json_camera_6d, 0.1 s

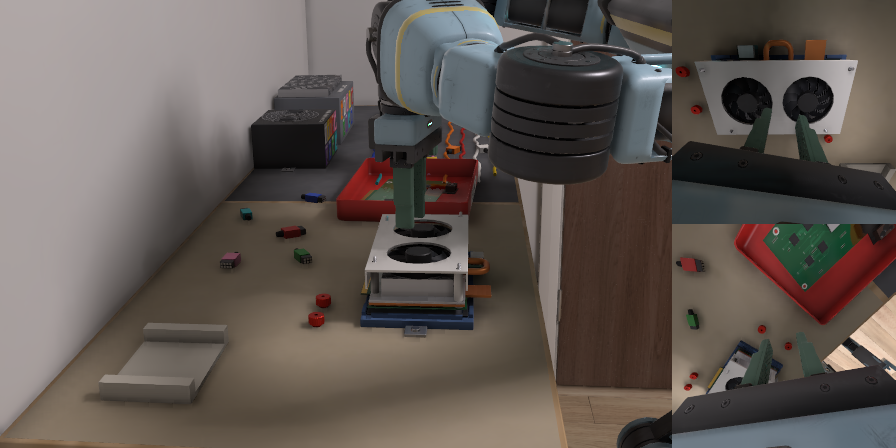R 118 -106 1235, 4 95 31, 75 -24 62, 33. L 88 -14 1030, 4 95 31, -37 30 -88, 33. Base. Camera 409, -4 -95 -31
{"right": {"position": [0.118, -0.106, 1.235], "rotation": [-0.659, -0.209, 0.722, 0.751, -0.236, 0.617], "gripper": 0.033}, "left": {"position": [0.088, -0.014, 1.030], "rotation": [0.928, 0.079, -0.365, -0.371, 0.299, -0.879], "gripper": 0.033}, "base": [0.000, 0.000, 0.000]}

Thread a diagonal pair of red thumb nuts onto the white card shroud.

{"right": {"position": [0.103, -0.090, 1.216], "rotation": [-0.272, -0.293, 0.917, 0.962, -0.117, 0.248], "gripper": 0.033}, "left": {"position": [0.053, -0.010, 1.005], "rotation": [0.757, 0.172, -0.631, -0.653, 0.256, -0.713], "gripper": 0.033}, "base": [0.000, 0.000, 0.000]}
